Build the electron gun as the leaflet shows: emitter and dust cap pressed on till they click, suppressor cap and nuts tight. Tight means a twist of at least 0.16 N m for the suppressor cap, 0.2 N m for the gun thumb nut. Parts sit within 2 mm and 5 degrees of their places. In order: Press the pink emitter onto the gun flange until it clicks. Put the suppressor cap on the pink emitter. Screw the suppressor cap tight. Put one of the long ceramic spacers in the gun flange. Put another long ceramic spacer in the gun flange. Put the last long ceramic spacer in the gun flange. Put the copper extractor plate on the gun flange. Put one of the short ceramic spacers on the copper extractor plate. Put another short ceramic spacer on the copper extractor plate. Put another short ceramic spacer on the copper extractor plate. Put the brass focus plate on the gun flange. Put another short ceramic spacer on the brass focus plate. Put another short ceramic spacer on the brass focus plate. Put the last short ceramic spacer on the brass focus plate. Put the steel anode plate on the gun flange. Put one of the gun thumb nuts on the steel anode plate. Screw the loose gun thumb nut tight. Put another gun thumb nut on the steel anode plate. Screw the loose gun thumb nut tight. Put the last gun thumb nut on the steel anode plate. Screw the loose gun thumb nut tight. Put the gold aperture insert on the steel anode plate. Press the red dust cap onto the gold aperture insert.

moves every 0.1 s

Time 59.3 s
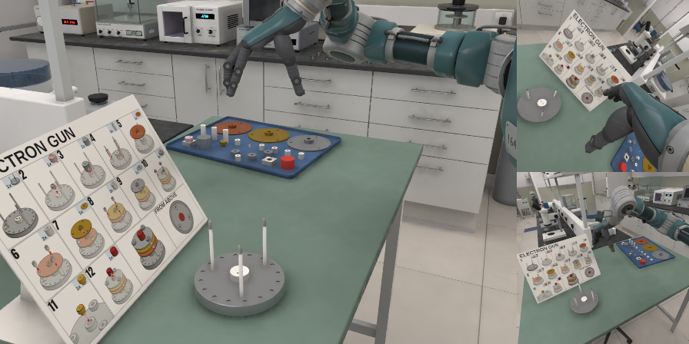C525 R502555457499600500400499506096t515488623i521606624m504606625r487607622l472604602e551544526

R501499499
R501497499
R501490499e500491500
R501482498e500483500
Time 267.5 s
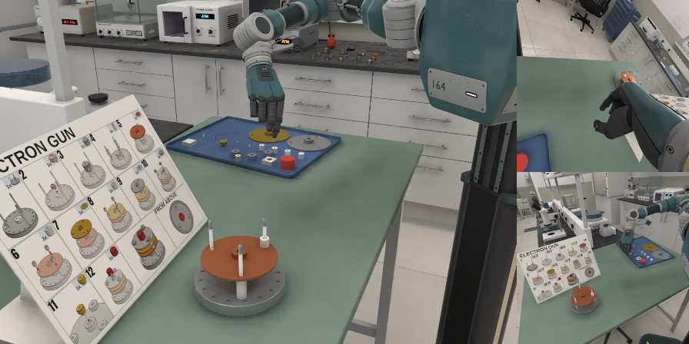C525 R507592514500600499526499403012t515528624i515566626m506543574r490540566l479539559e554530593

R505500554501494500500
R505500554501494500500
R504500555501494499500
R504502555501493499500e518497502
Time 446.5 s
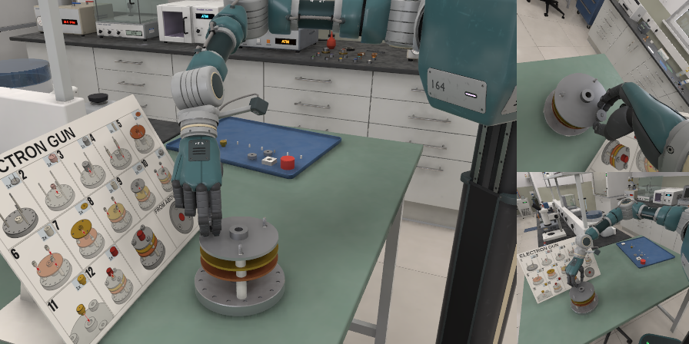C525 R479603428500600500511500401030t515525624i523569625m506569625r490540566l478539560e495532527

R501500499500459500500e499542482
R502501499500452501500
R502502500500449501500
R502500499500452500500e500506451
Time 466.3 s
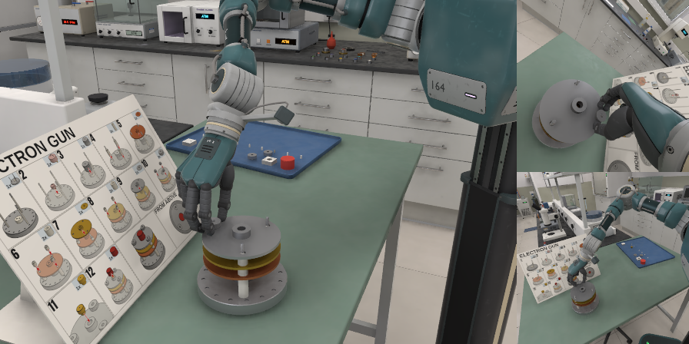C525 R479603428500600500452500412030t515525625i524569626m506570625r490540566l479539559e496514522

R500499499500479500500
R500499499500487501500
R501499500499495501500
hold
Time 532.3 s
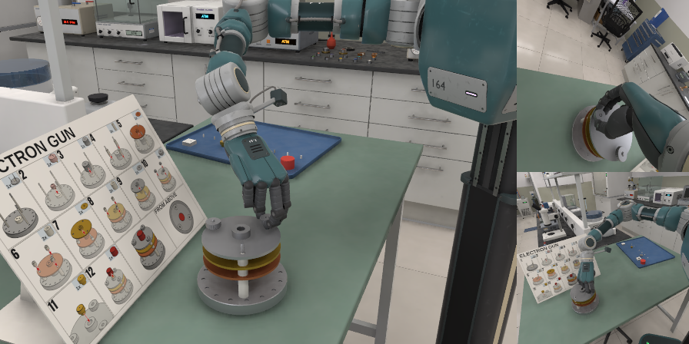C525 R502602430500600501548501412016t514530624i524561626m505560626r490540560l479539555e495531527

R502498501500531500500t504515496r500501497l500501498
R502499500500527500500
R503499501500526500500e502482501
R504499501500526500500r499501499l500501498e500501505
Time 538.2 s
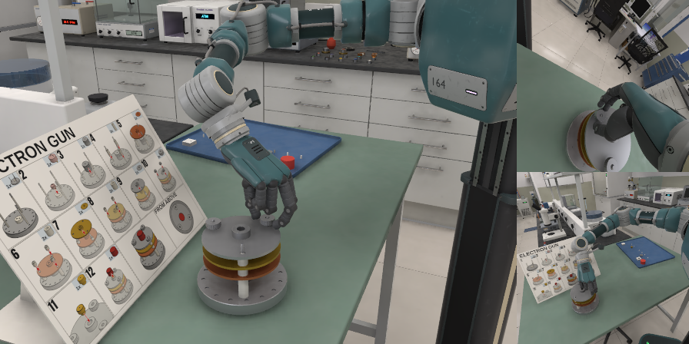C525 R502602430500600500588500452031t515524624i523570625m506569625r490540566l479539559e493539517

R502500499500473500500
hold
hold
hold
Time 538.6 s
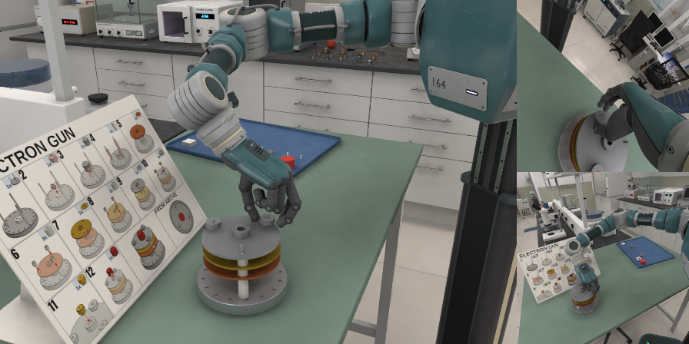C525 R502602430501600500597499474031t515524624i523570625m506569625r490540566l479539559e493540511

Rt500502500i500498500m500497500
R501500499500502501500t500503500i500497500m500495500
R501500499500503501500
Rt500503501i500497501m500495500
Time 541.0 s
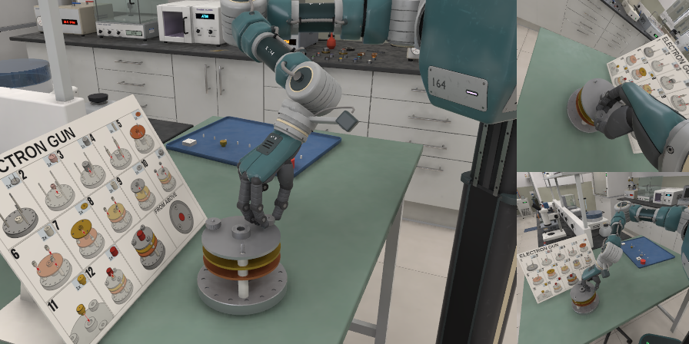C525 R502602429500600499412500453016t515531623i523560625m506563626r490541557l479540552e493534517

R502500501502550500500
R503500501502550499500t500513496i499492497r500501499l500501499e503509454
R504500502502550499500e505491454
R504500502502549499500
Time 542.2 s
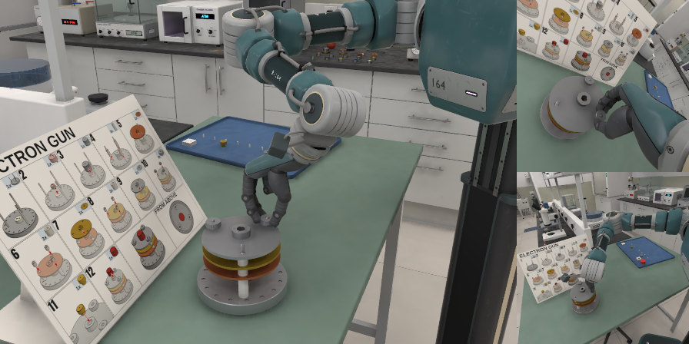C525 R501601430498600499423499563016t516530624i524560625m507562626r490542556l478542551e496539490

hold
R501500500500500500500
hold
Rt499514496i499494498r500501499
hold
Rt499513496m500491496r500501500
R504499500501499499500t500506498i499498499m500496498
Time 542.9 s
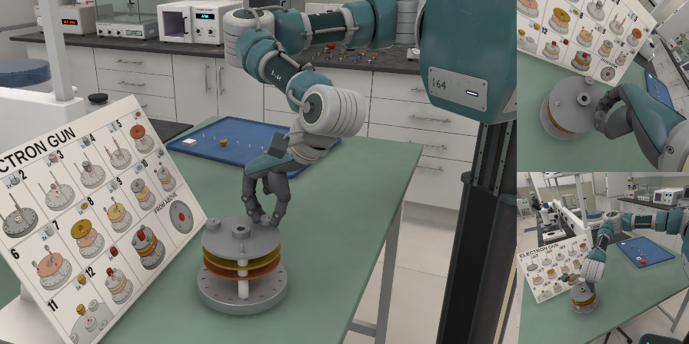C525 R501601430498600499423499564016t515530624i524559625m507562625r490543556l478542551e496539490

R506499501501498498500t501500500i500501500m500501500r500499500e500494499
R506500501501497499500t500499500i500501500r500499500e500493499
R505500500501497499500t499498500i500501500m500501500e500496499
R504500500500496499500t499497500i499501500m500502500
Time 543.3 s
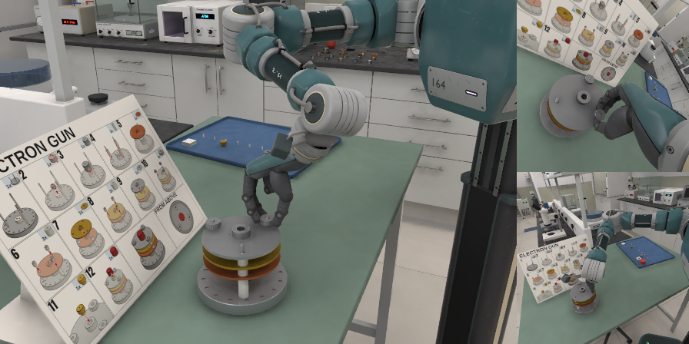C525 R502601430500600500421500561020t516529624i525563625m507564626r490542556l478542551e496536490

R503500500500495500500t499496500i499502499m500503499
R502500500500491500500i499505499m499506499r500500503l500499504
R502500499500485500500i499506500m500504500r500499504l500499503
R501499499500474500500m500502500r500498507l501498506
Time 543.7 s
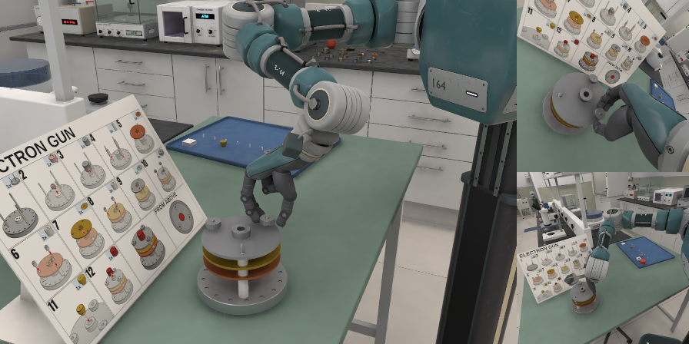C525 R502602430500600500413500549029t515525624i524568625m506570625r490542558l478541554e495535492

R501499500499461500500i500502500l500499503e495484526
R501500500499453501500t500499501i500499500r500500504l500500503
R502499500499451501500r500500502l500500502
R502499500499450500500r500500502e498487546
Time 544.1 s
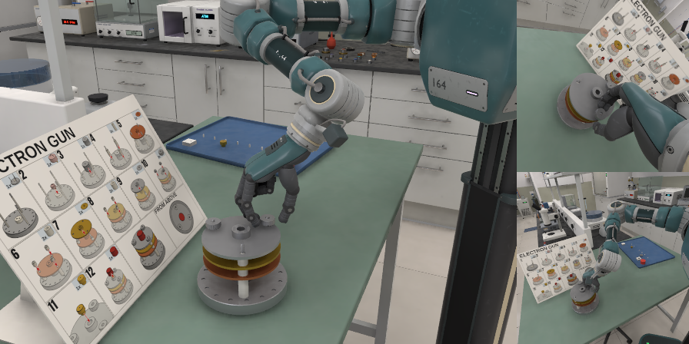C525 R502602430500600500401500485031t515524624i523569625m507569625r490541564l478540557e493529506

R501500500500450500500r500500502
R501499499499451501500r500500502l501500501
R501499499499451500500e505490539
R501499500499455500500
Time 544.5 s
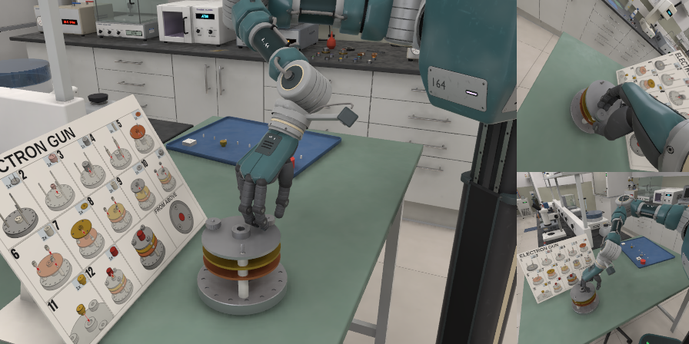C525 R502602430500600501438501422031t515524625i523569625m507569625r490540566l479539559e494525524

R501499499499460500500e505482517
R501499499499464500500
R501499498499470500500
R500499499499475500500
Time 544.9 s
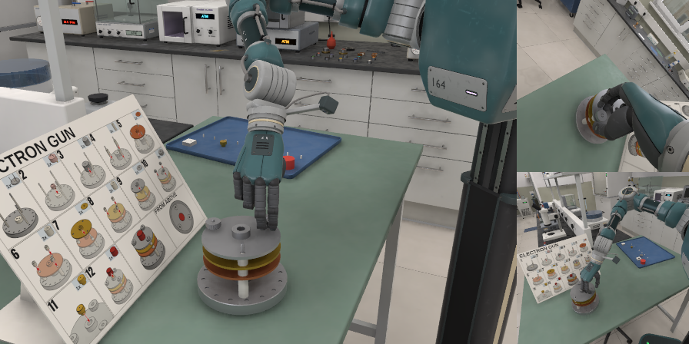C525 R503602430500600501487501401031t515524625i523569625m507569625r490540566l479540559e496516527

R499499499499477500500e500501501
R500499499499478500500e497524510
R501500500500474500500e495546511
R501500500500468500500e496552508
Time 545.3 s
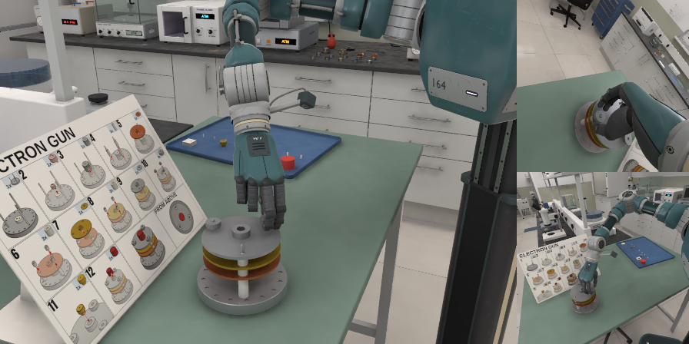C525 R502602430500600500524500403031t515524625i523569625m507569625r490540566l479540559e495524529

R501501501500465500500
R502500500500459501500
R502499499500454501500
R502501499500451500500
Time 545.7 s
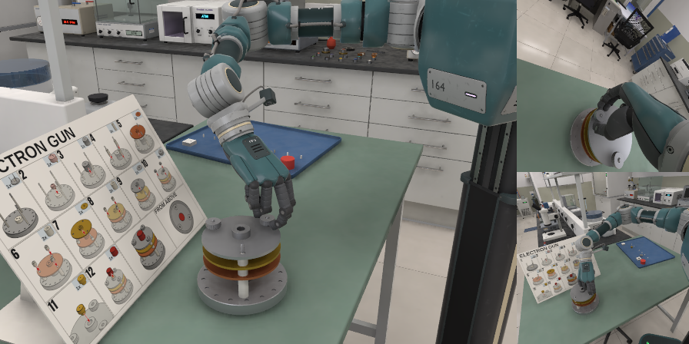C525 R502602430500600500575500434031t515524625i523569625m507569625r490540566l479540559e494538522

R502501499500453500500e498507457
R502500499500469500500
hold
R501500501500498501500
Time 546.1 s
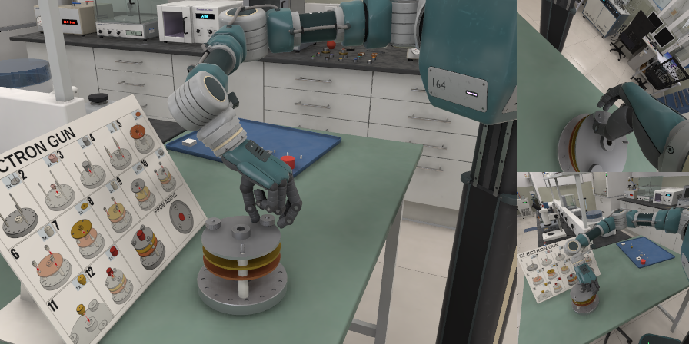C525 R503602430501600500597499474031t515524625i523569625m507569625r490540566l479540559e493540511

hold
Rt500503500i500499500m500498500
R501500499501501500500t500506500i500496500m500495500
R501500499501502500500
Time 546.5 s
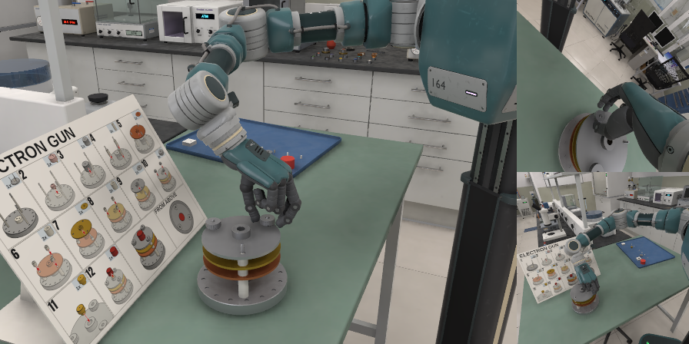C525 R502602430501600500597499474027t515526625i523568625m507568625r490540566l479540559e493540511

R502500499500502501500t500506500i500496500m500495500
R502500500500502501500t500500499i500496500m500495500
R502500500500503500500t500500499i500496500m500495500
R502500499500505500500i500496500m500498500
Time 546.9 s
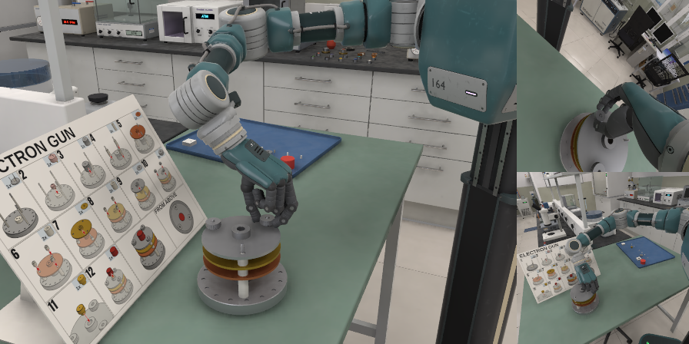C525 R502602430500600500596500470021t515527624i523563625m507562625r490540566l479540559e493540512

R502499500500510500500i500495500m500501500
R501499500500517500500t500501500i500497500
R501500500500530500500t501507499i500498499m500496499r500500499e501495525
R501500500500542500500t502514497i499496498m499492498r500500497l500500498
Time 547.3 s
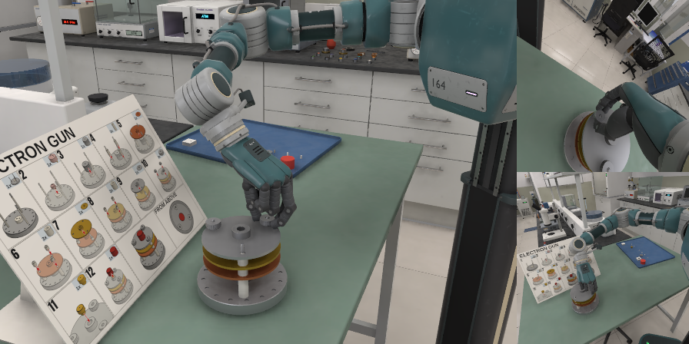C525 R502602430500600500584500445020t514526624i524560626m507562625r490540566l479540559e494539519

R501499500500547500500t503519494i499493497m499490496
R501499499500546500500t503517495r500500497l500500497
R502499499499539500500t502517495i499492497m500489495r500500497e504468515
R502498499499531500500l501501498
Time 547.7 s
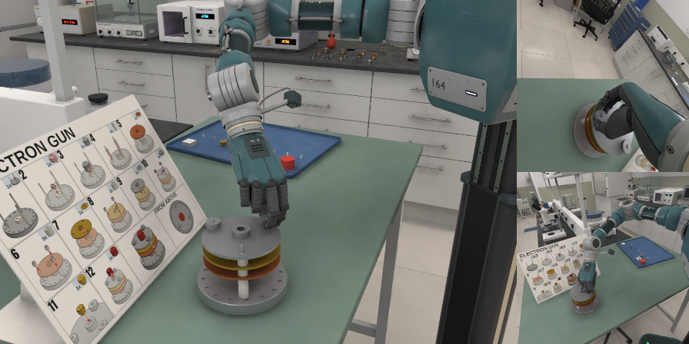C525 R502602430500600500532500405016t515529624i524560625m506561625r490540563l479540556e495530530

R502498500500527500500r500500497l501501498
R502499500500526500500i498493498m499490496r500500497l500501498
R503499500500526500500
R503499500501527500500t503516495m499489496r500501497l500500498
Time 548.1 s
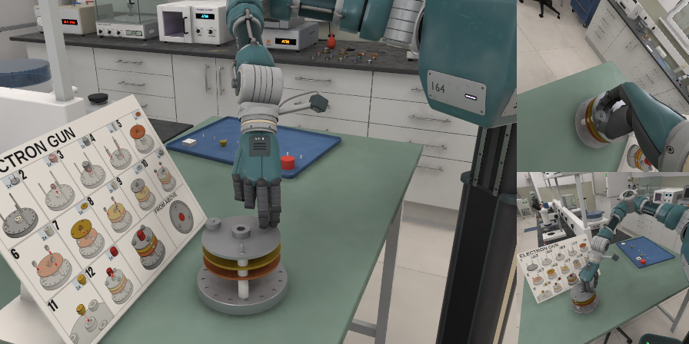C525 R502602430500600500492500400016t514529624i523560625m506562626r491540559l479541554e496521529

R503499500501528500500
R503499500501532500500m499488495l500501498
R503499500501540500500t504516496r499501498
R503500500501547500500e493515474
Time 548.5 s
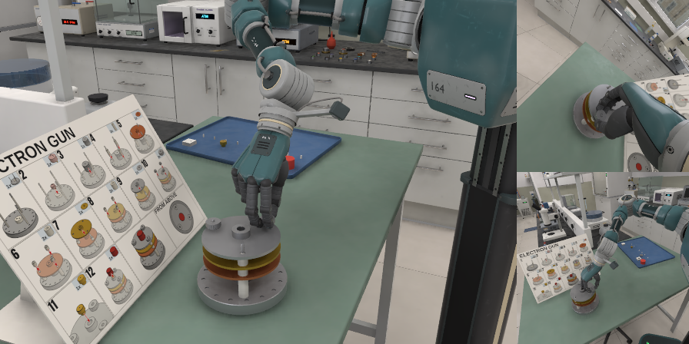C525 R502602430500600500445500416016t514530624i523560625m506562626r490541557l478541552e495527527

R503500500500550500500
R503500500501550500500e496510457
R503500500501550500500
R503500500502550500500t502514496i499490497r500501500e501512453
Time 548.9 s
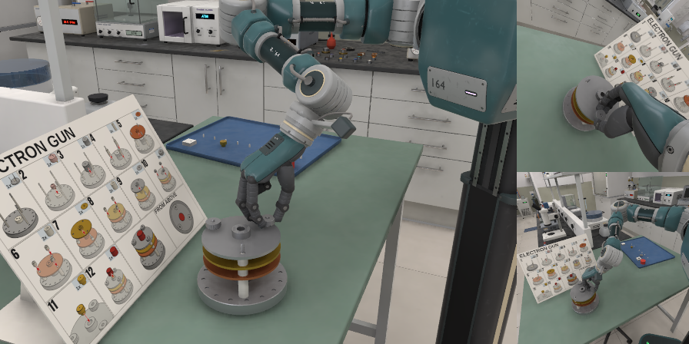C525 R502602430500600499403500476016t515531624i523561625m506562626r490542556l478542551e493532510

R503500500502549499500e504508455
R504500500502549499500
R504500500502550499500
R504500500502540499500
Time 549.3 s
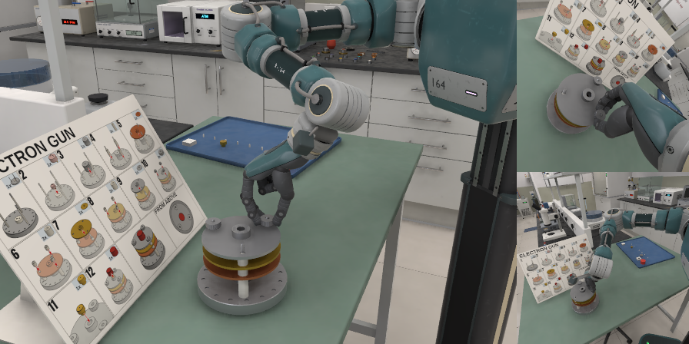C525 R502602430500600499412500548016t516530624i524561626m506562626r490543556l478542551e495538493

R505499500502521499500
R505499500501506499500
hold
Rt500514495
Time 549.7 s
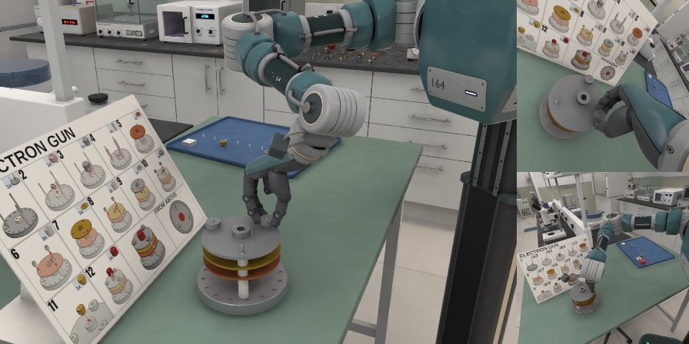C525 R502602430500600499422500563016t517530624i524561626m506562626r490543556l478542551e496540490

R502499500500500500500
hold
hold
R503499499
R501500500500500500500t499515496m500489495
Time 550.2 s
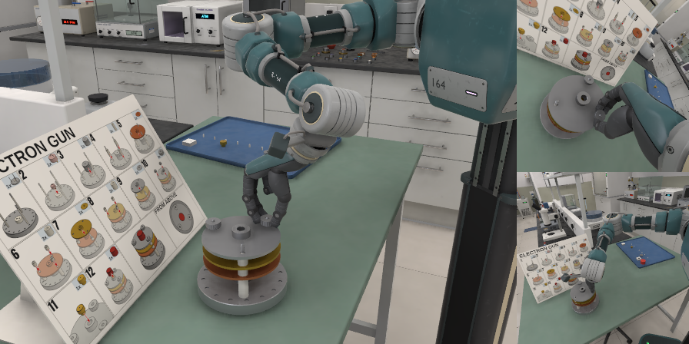C525 R501602430499600499423500563016t516530624i524560626m506561626r490543556l478542551e496540490

hold
R502499500
hold
R501500500500500500500
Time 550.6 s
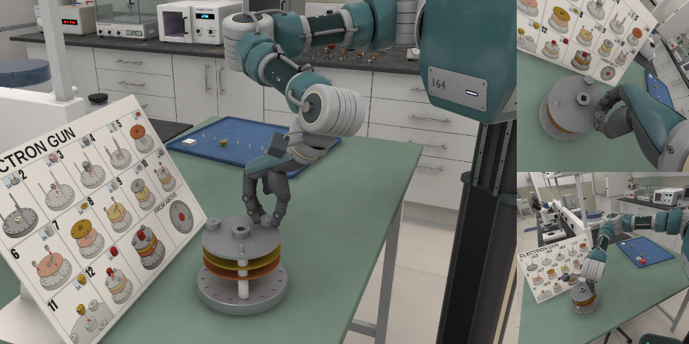C525 R501602430499600499423500563016t516529624i524559625m506560625r490543556l478542551e496541491

hold
Rt499517495i498493497
hold
Rt499515496i499494498m500492497
R504499499501499500500t500506499i500497500m500496499
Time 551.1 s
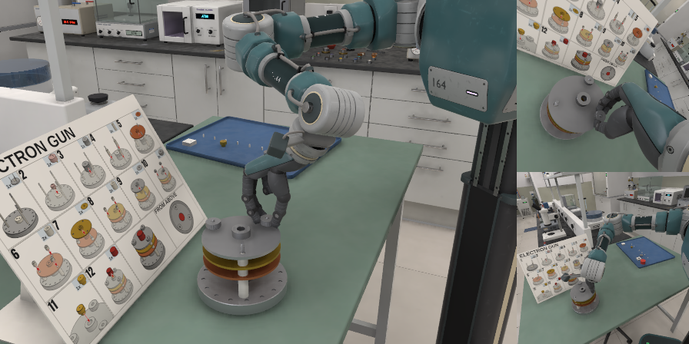C525 R501602430499600499423500563017t515529624i524559625m507561626r490543556l478542551e496541491

R506499499501498499500t501500500i501500500m500501500e500494498
R506499499501497499500t500498500i500501500e500493498
R505500499501497499500t500497500i499501499m500501499e500496499
R504500499501496500500t499497500i499501499m500501499e500496499
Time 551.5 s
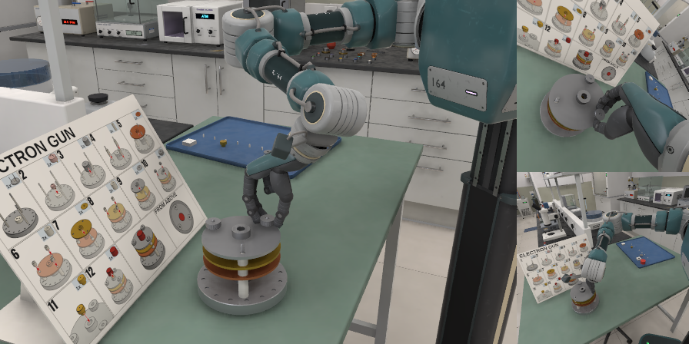C525 R502602430500600500420500560022t516527625i525564626m507564626r490543556l478542551e496538490

R503500499500495500500t500495500i499503499m500503499e499499503
R503499500500491500500i499506499m499506499r500499504l500498504e498496506
R502499500500484500500t500499500i499506500m499506500l500499504
R501499500500472500500i499505500m500504500r500498507l501497504
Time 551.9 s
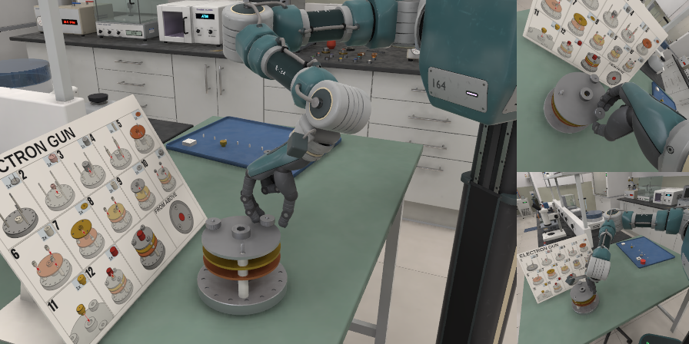C525 R503602430500600500410500543032t516523625i523570625m506570625r490542560l478540555e495536492

R501500499499459500500i500501500m500501500l501498503
R501500500499452501500i500499500m500499500r500499505l501499503e494483537
R501499500499451501500r500500502
R501499499499451501500m500499500r500500502
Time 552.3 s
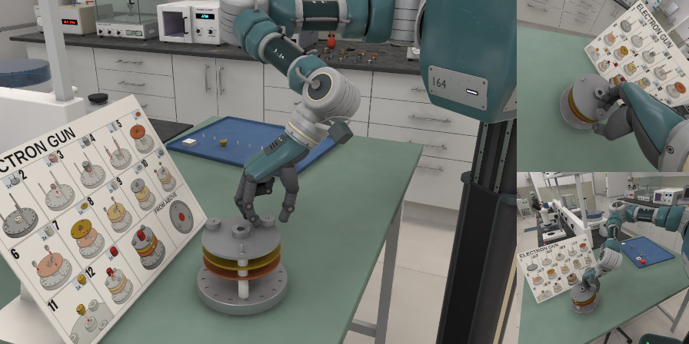C525 R502602430500600500403500474031t516524625i523570625m506570625r490540565l479539558e493530506

R501500499499451500500l500500502e501490546
R501499500499451500500
R502498500499451500500e505487541
R501499500499455500500
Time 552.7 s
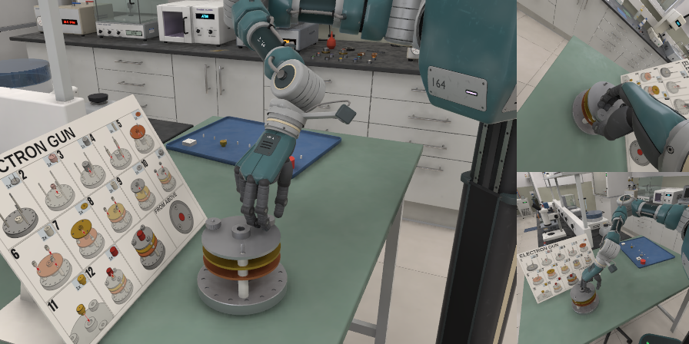C525 R503602430500600501446501416031t516524625i523570625m506570625r490540566l479539560e494526524

R501499499499460500500
R501500499499464500500
R500499499499470500500e503479498
R499499498499475500500
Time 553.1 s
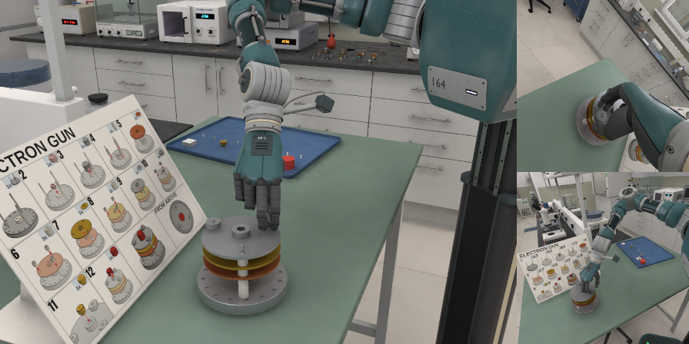C525 R503602430500600501494501400031t516524625i523570625m506570625r490540566l479539560e496518528

R499499498499477501500e499507502
R500500499499476501500e497531510
R501500501500472500500e497545511
R501500501500467500500e497547503
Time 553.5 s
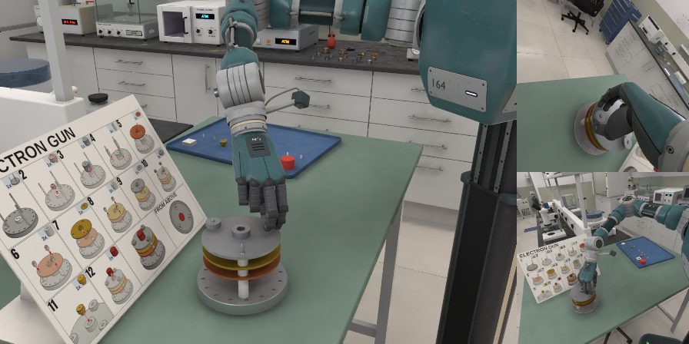C525 R502602430500600500533500406031t516524625i523570625m506570625r490540566l479539560e495527529

R501500500500463500500
R502500499500457501500
R502501499500453501500
R502501499500451500500e497511459
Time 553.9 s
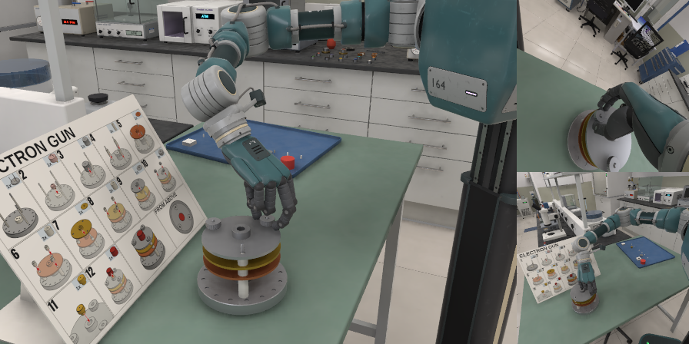C525 R502602430500600500584500446031t516524625i523570625m506570625r490540566l479539560e494539521

R502500499500457500500
R502499499500475501500
hold
hold
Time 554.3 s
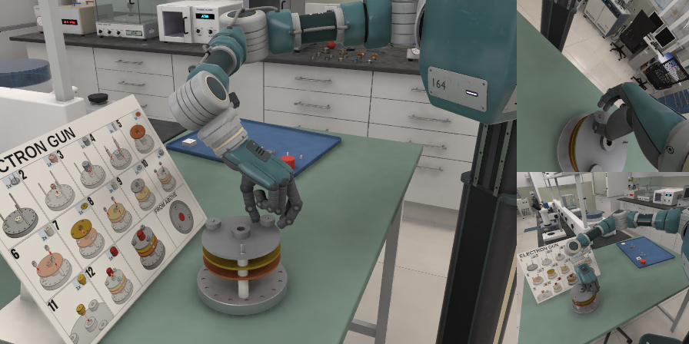C525 R503602430500600500597500475031t516524625i523570625m506570625r490540566l479539560e493541511

hold
R501500499500501500500t499504500i500497500m500496500
R501500499500502500500t499505500i500496500m500495500
R501500500500502500500t500505500i500496500m500495500
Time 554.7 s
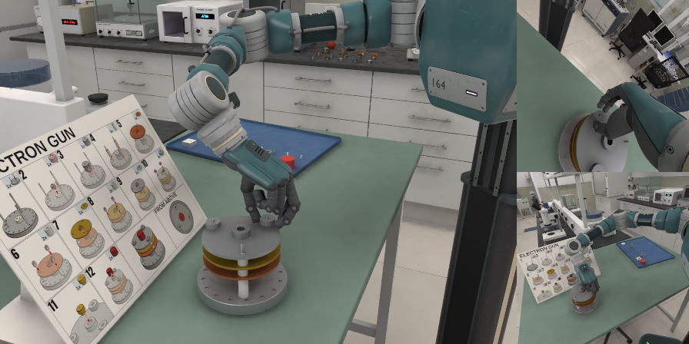C525 R502602430500600500596500473025t515527625i523567625m506566625r490540566l479539560e493541511

R501500500500502500500t500500499i500496500m500495500
R502500499500504500500t500499500i500496500m500495500
R502500499501506500500i500496500m500495500
R502499500500510500500i500496500m500495500
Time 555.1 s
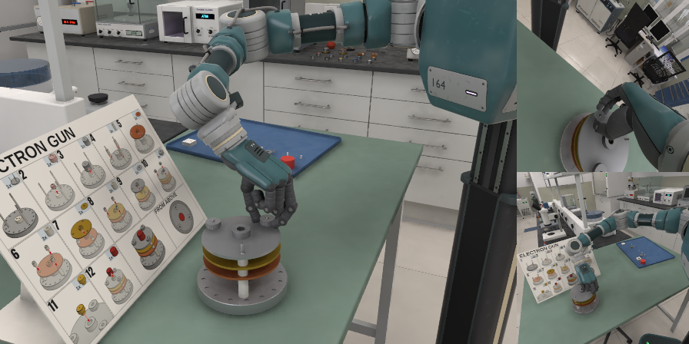C525 R502602430501600500594500466021t515526625i523562625m506560626r490540566l479539560e493541512

R501499500500517500500i500496500m500497500e500496515
R501500501500531500500i500495500m500501500
R501499500500543501500i500497500m500501499
R501499501500547500500t501510498i500498499m500495498l500500499e504485535
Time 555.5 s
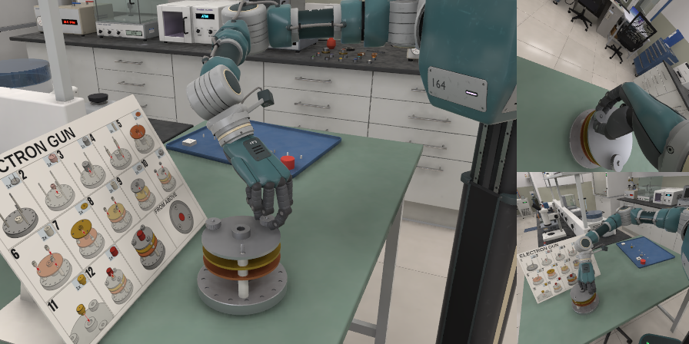C525 R503602430500600500565500424020t514526625i524559626m506562626r490540566l479539560e494539523

R500499499500547500500t502516496i499496498m500491497r500500497l501500497
R500499499500540500500t502519494i499494497m499488495e503472514
R501499499499532500500t501516495i499493497m499487495r500500497
R501499499500528500500r500500497l501501497
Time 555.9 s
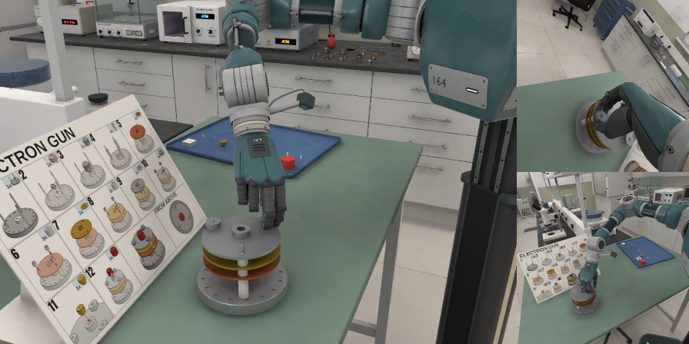C525 R503602430500600500515500401015t516530624i524558625m506561626r490540563l479539557e495528530

R501499500500527500500t500514496i499494498m500489495e502479498
R502499500500527500500t499511497i499496499m500490496r500500497
R502499500500528500500t500513496i498495498m499489495r500500497l500500498
R502499501501529500500t500515496i498494498m499488495l500500498
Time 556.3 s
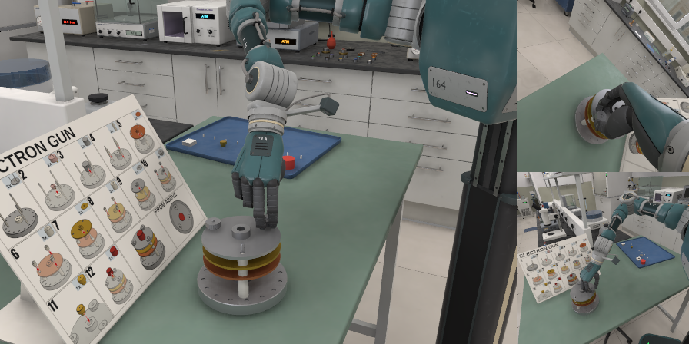C525 R502602430500600500474500404016t515530624i523559625m506562626r490540559l479540554e496524530

R502499501501536500500m499487495r500501497l500500498
R502500501501544500500l500501498e495515482
R502500501501549499500m500486494
R502500501501550499500e495510461
